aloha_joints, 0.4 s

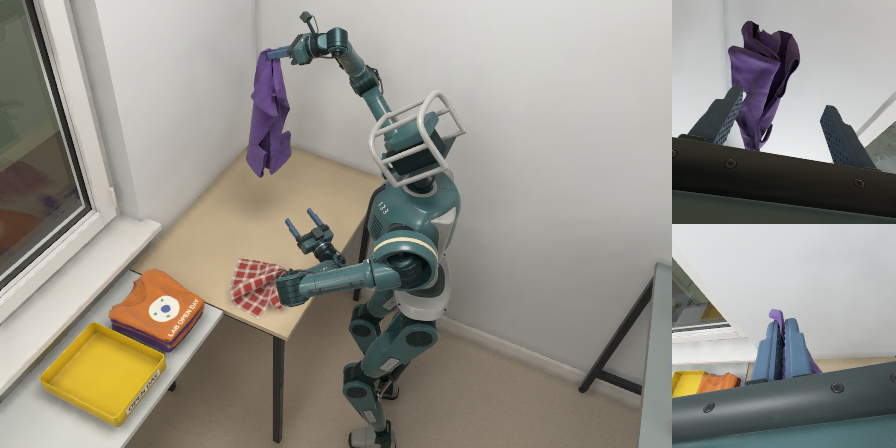R joints 125 47 -63 92 -116 97 45, 507 -287 709, 92 -11 -38, -14 -99 -4, 5. L joints 73 12 -128 113 -58 -80 -57, 382 -106 225, 68 -69 25, 72 70 -1, 77. Torso joints 450. Base. Camera 191 1342 1649, 3 -71 -70, -99 -12 7
[1.280, 0.208, -2.233, 1.975, -1.007, -1.402, -0.992, 0.70, 2.184, 0.817, -1.106, 1.613, -2.030, 1.686, 0.783, 0.04, 0.450, 0.000, 0.000, 0.000]

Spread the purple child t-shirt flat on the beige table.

[1.279, 0.208, -2.233, 1.975, -1.007, -1.402, -0.992, 0.70, 2.184, 0.817, -1.106, 1.614, -2.030, 1.686, 0.783, 0.06, 0.450, 0.000, 0.000, 0.000]
